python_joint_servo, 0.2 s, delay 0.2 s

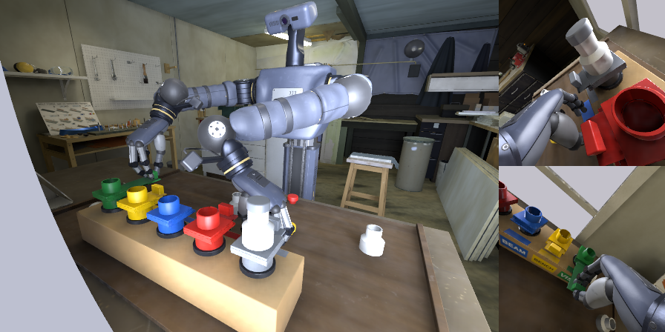R joints 81 37 -79 96 50 -77 62, 632 -148 137, 1 0 -100, 100 -4 1, 7, tips 15 34 125, 24 55 126, 6 56 125, -10 43 56, -22 42 51. L joints 87 10 -104 54 72 -105 138, 636 173 57, -1 0 -100, 8 -100 0, 34, tips 15 -22 124, 23 -72 125, 6 -71 125, -10 -40 66, -22 -39 59. Torso joints 661. Base. Camera 972 344 321, -82 -49 -29, -51 86 0
right.servo_j([1.407, 0.647, -1.373, 1.669, 0.881, -1.352, 1.076])
right.gripper.move(0.007)
right.move_thumb(0.015, 0.034, 0.125)
right.move_index(0.024, 0.055, 0.126)
right.move_middle(0.006, 0.056, 0.125)
right.move_ring(-0.010, 0.043, 0.056)
right.move_little(-0.022, 0.042, 0.051)
left.servo_j([1.523, 0.168, -1.816, 0.937, 1.259, -1.833, 2.405])
left.gripper.move(0.034)
left.move_thumb(0.015, -0.022, 0.124)
left.move_index(0.023, -0.072, 0.125)
left.move_middle(0.006, -0.071, 0.125)
left.move_ring(-0.010, -0.040, 0.066)
left.move_little(-0.022, -0.039, 0.059)
torso.move(0.661)
base.move(0.000, 0.000, 0.000)

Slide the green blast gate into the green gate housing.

right.servo_j([1.405, 0.629, -1.373, 1.626, 0.881, -1.337, 1.056])
right.gripper.move(0.000)
right.move_thumb(0.017, 0.053, 0.118)
right.move_index(0.021, 0.044, 0.122)
right.move_middle(0.005, 0.049, 0.122)
right.move_ring(-0.010, 0.042, 0.056)
right.move_little(-0.021, 0.041, 0.051)
left.gripper.move(0.035)
left.move_thumb(0.015, -0.021, 0.124)
left.move_index(0.024, -0.072, 0.125)
left.move_middle(0.006, -0.072, 0.124)
left.move_little(-0.021, -0.039, 0.059)
